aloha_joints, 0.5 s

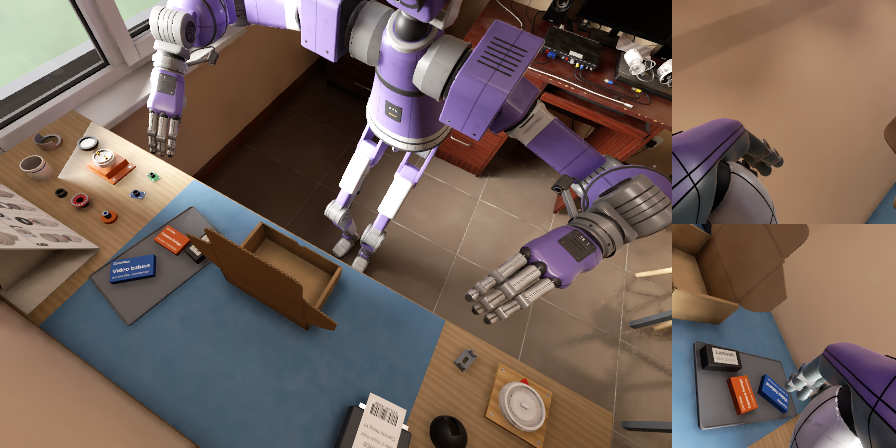R joints 24 76 13 118 80 -60 -20, 477 -359 200, 27 -15 -95, 75 65 11, 96, tips 15 -12 123, 21 106 124, 4 106 125, -13 107 122. L joints 6 72 50 118 97 -51 -8, 473 360 359, 54 -24 -81, -74 33 -59, 96, tips 15 12 123, 21 -106 124, 4 -106 125, -13 -107 122. Torso joints 431. Base. Camera 747 236 786, -46 -23 -86, -58 81 9
[0.105, 1.260, 0.878, 2.057, 1.689, -0.883, -0.142, 1.00, 0.015, 0.012, 0.123, 0.021, -0.106, 0.124, 0.004, -0.106, 0.125, -0.013, -0.107, 0.122, 0.416, 1.322, 0.233, 2.057, 1.392, -1.052, -0.357, 1.00, 0.015, -0.012, 0.123, 0.021, 0.106, 0.124, 0.004, 0.106, 0.125, -0.013, 0.107, 0.122, 0.431, 0.000, 0.000, 0.000]

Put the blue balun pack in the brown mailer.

[0.105, 1.257, 0.880, 2.054, 1.691, -0.886, -0.147, 1.00, 0.015, 0.012, 0.123, 0.021, -0.106, 0.124, 0.004, -0.106, 0.125, -0.013, -0.107, 0.122, 0.415, 1.322, 0.236, 2.061, 1.390, -1.053, -0.353, 1.00, 0.015, -0.012, 0.123, 0.021, 0.106, 0.124, 0.004, 0.106, 0.125, -0.013, 0.107, 0.122, 0.431, 0.032, -0.049, 0.075]
